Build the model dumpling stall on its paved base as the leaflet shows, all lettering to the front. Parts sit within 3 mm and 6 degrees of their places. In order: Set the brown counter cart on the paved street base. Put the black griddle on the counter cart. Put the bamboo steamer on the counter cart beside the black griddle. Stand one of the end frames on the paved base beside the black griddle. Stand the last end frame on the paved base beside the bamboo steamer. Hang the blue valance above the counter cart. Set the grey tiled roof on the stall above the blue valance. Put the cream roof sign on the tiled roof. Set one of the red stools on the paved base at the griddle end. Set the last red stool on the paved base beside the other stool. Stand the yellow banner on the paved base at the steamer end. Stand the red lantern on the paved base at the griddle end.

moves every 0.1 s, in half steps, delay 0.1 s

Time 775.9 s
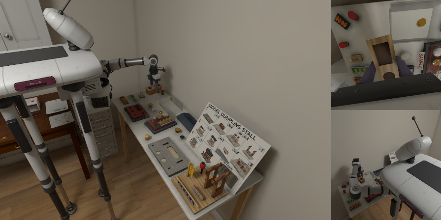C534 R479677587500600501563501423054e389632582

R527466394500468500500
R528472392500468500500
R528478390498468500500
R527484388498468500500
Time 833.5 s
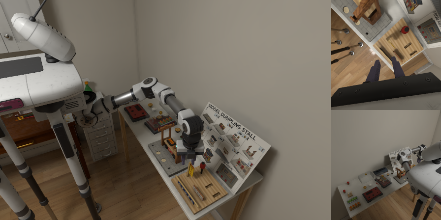C534 R526672395500600507600499505032e482615471

R509564452493460498500
R509572454493462498500
R510578456493464498500
R509578461493466498500
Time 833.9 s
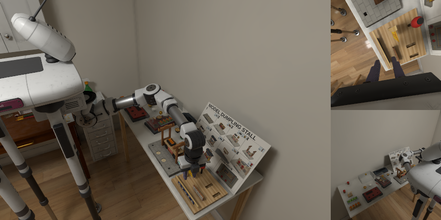C534 R528685386500600503595499532032e485621465

R506570467495472497500
R504556476497480497500
R503540487498490499500
R500526494
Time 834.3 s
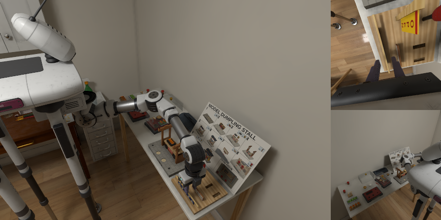C534 R529698380501600500587499549032e487628460

hold
hold
hold
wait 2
R499516502501498498497
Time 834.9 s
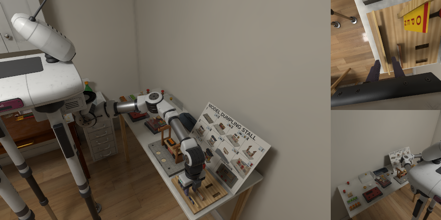C534 R529700379501600499587500549032e488630460

R497532505503498497500
R495538505
R496530501
R498518500
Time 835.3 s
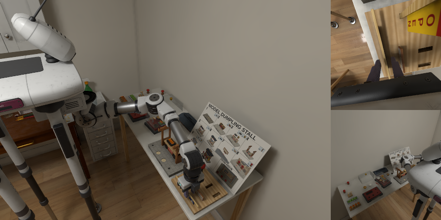C534 R528706380502600501587498550029e488631460

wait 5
R500500500500500500471
hold
hold
hold
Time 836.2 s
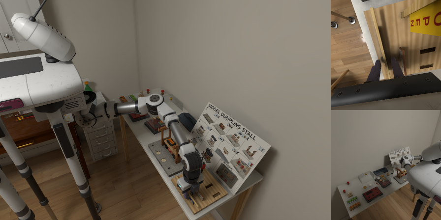C534 R528707380502600501587498550029e488632460

hold
hold
hold
hold
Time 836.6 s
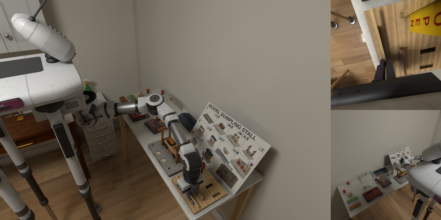C534 R528707380502600501587498550005e488632460

R502494500
R502482500
R500466500
R498454500
R496440507
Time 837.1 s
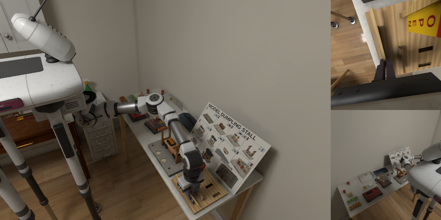C534 R528704380502600501587498550005e488631460

R491422521
R487408538
R481400548
R477402557500500502500
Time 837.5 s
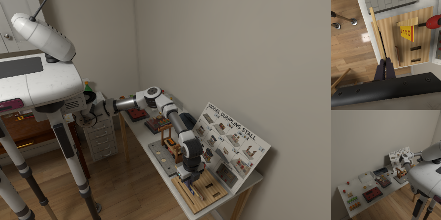C534 R527689384502600501587498550005e486623465

R474406567e474466567
R470416578e474486577
R468426586
R466438593500500502500
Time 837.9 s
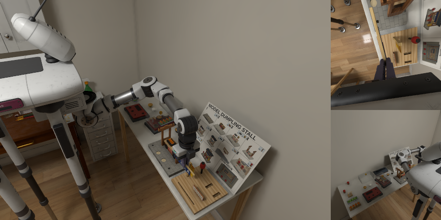C534 R522670397502600500587498549005e480615478

R463446598
R460458603499500502500
R459476607
R461502605
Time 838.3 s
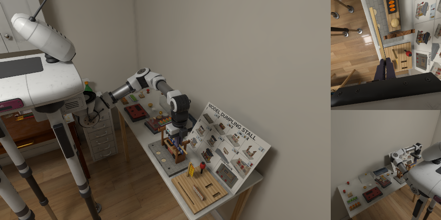C534 R514659416502600500587498549005e471611496

R462532596
R470554578
R479566555500500502500
R487560530
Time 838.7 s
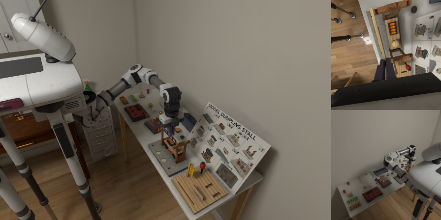C534 R507664435501600500587499549005e459613512

R495546512
R499528504
hold
hold
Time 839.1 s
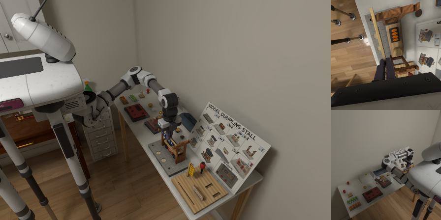C534 R506673439501600500587499549005e457618516

hold
hold
R500500500
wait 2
R498502500
R498506500500500502500
R499510502
